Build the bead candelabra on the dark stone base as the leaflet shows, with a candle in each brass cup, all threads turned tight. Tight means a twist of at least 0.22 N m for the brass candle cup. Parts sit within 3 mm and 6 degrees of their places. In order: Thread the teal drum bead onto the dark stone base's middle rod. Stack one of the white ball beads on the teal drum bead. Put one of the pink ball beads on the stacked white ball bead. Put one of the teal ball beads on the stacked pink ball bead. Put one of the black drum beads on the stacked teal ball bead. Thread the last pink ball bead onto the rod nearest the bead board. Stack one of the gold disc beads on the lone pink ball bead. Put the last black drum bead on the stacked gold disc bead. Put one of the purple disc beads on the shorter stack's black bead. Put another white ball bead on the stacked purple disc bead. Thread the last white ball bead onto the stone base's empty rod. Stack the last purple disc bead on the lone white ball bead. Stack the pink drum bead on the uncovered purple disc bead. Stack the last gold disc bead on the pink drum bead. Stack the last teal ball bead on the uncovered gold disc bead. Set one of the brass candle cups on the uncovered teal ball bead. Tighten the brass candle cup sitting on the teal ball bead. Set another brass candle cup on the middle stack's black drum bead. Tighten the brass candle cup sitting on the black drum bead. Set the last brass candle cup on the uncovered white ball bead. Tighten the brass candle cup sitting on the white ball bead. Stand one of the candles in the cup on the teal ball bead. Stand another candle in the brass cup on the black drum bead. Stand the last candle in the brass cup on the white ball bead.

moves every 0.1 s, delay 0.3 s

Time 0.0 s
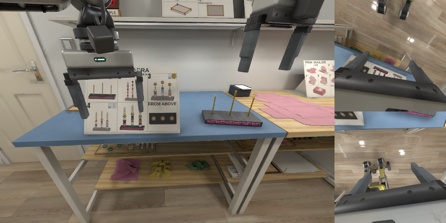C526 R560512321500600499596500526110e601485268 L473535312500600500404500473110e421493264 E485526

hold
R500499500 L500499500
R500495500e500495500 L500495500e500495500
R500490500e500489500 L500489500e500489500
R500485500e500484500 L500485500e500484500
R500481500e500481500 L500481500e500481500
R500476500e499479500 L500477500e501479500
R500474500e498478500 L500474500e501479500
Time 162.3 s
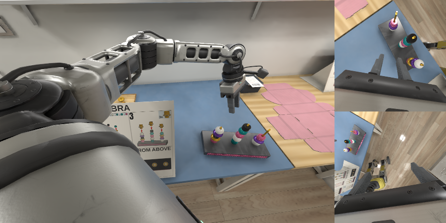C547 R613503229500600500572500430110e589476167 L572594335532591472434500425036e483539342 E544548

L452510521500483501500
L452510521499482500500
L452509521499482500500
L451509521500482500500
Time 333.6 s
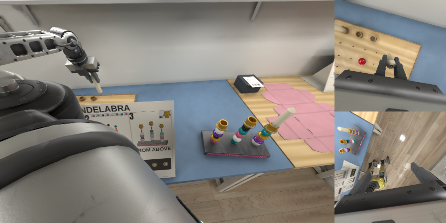C547 R613503229500600499572500430110e589476167 L417589379497596527600501508020e397526297 E544548

L553491484499511500500e504504511
L554491484500511500500e507505516
L553491484500511499500
L553491483500512499500
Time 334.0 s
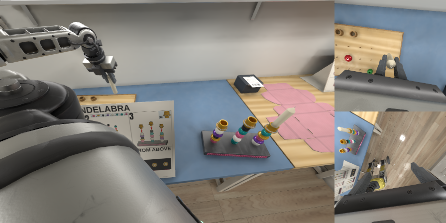C547 R613504229500600500572500430110e589476167 L440585373502597526600500490020e398526299 E544548

L553491482500512500500
L552491481499511500500
L552492480499511500500
L552492480500511500500
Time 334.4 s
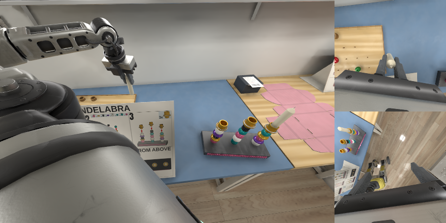C547 R613504229500600500572500430110e589476167 L464581365507596526596500473020e402528307 E544548

L551492479500511499500
L551492478500511499500
L551492478500511500500
L551492477500511500500
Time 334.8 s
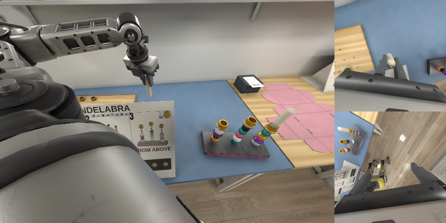C547 R613504229500600500572500430110e589476167 L488577356511597524590501457020e411530320 E544548

L551492476499511499500e545502527
L550492475499512500500e548496524
L549492475500512500500
L549493474500511499500
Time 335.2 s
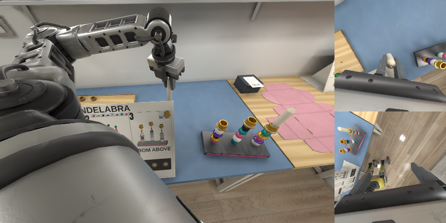C548 R613504229500600500572500430110e589476167 L510574345515597521581500442020e429533334 E544548

L549493473500511499500
L548493472500511500500
L548493472500511500500
L548493472500511499500
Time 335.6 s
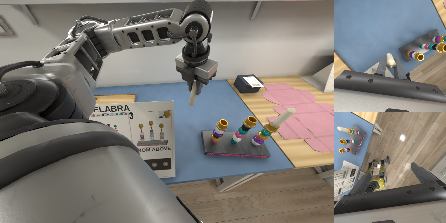C548 R613503229500600500572500430110e589476167 L532570334518597518570500428020e451532342 E544548

L548493472500511499500
L548493472500511499500
L544494474500511499500
L538495478500509500500e535491487
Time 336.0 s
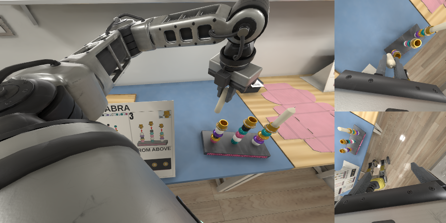C547 R613503229500600500572500430110e589476167 L554567321521597515557500418020e476531343 E544548

L524496486500506500500e523492490
L509498495e507500497
L501499500500500499500e500500500
L499500501e498500501
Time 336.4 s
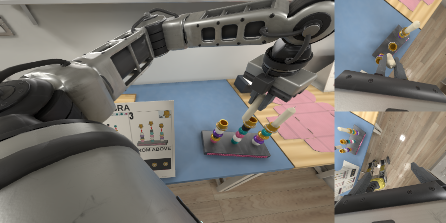C547 R613503229500600500572500430110e589476167 L572564311522597511544500410020e496528338 E544548

hold
hold
L509501505
L518503509
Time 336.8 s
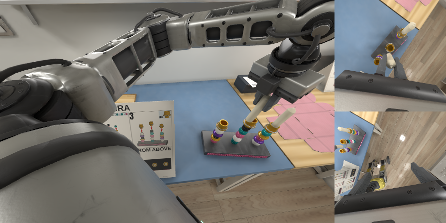C547 R613503229500600500572500430110e589476167 L573564310523597511543500410020e498527337 E544548

L516506508
L510509505
L504510502
L501511500
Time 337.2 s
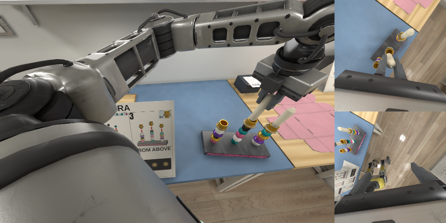C547 R613503229500600500572500430110e589476167 L578565313523597511543500410020e500528335 E544548

L500512500
L500512500500500500511
L500507500
L500502500
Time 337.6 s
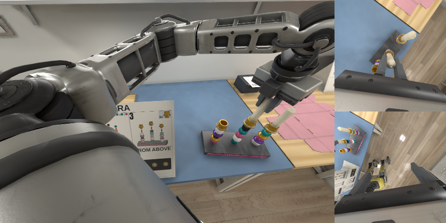C547 R613503229500600500572500430110e589476167 L579570313523597511543500410020e502530335 E544548

hold
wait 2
L499480500
L498460500500499500500
L494453502500495499500
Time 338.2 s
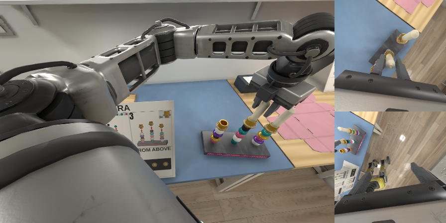C547 R613503229500600500572500430110e589476167 L579573313523597511543500410031e501532335 E544548

L487458507501491498500
L474474516501488498500
L463492522501487499500
L458505526501486499500
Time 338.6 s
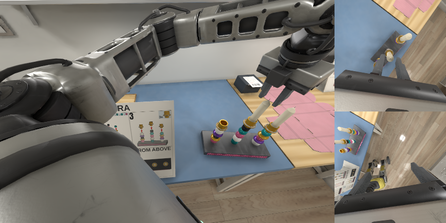C547 R613503229500600500572500430110e589476167 L578559314524596512546500411031e501525335 E544548

L456511527502486498500
L455513528502486498500
L454514528501485499500
L454514528502485499500
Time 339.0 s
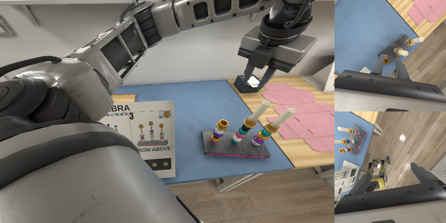C547 R613503229500600500572500430110e589476167 L563553323523595519563500422031e488523340 E544548

L454514527502486499503
L454513527502486499500
L453513527502485499500
L453513526502485500500
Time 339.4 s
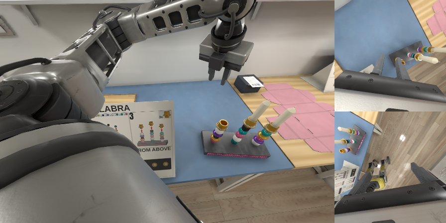C548 R613503229500600500572500430110e589476167 L543559335521594527579500438031e466527344 E544548

L452513525502486500500
L452512524503486499500
L451511523503485499500
L450511522502485500500
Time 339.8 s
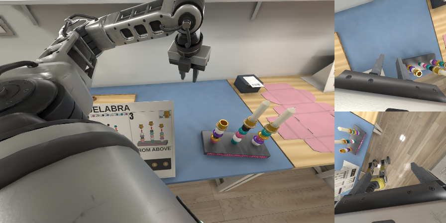C547 R613503229500600500572500430110e589476167 L522565347516593534590500457034e444531341 E544548

L450512521502485500500
L450512520503486500500
L449511518503486500500
L448511517503485500500
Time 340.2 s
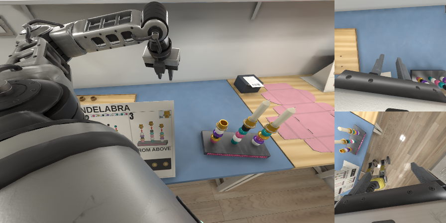C547 R613503229500600500572500430110e589476167 L500570358509591540598500479034e424532331 E544548

L448511516503485501500e475497471
L447510515502486501500e478499472
L447509514502486500500
L447509513503485501500
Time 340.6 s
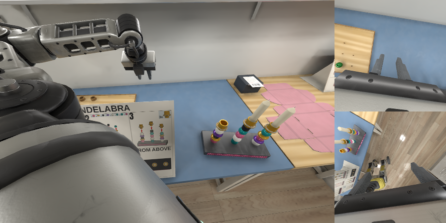C547 R613503229500600500572500430110e589476167 L477576366500589545600499501034e410529318 E544548

L446510512503485501500
L446510511503486501500
L445509509502486501500e492499481
L446509509502485501500
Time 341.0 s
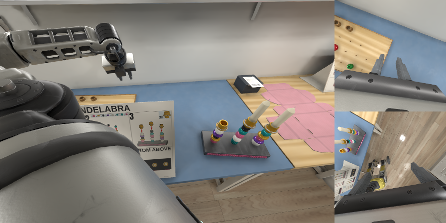C547 R613504229500600500572500430110e589476167 L454580373489588547597500524034e401528306 E544548

L446509509503485502500
L446509508502485502500
L446508508502486501500
L445508508502486502500e498502495
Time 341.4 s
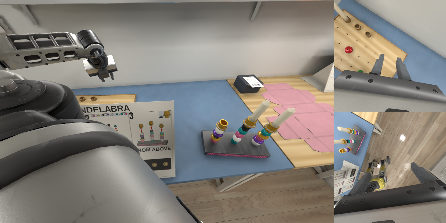C547 R613503229500600500572500430110e589476167 L429584377477586546589500545034e397527297 E544548

L446509508502486502500e500504501
L447509509502488502500e501502503
L447509509502490502500e501504504
L447509509
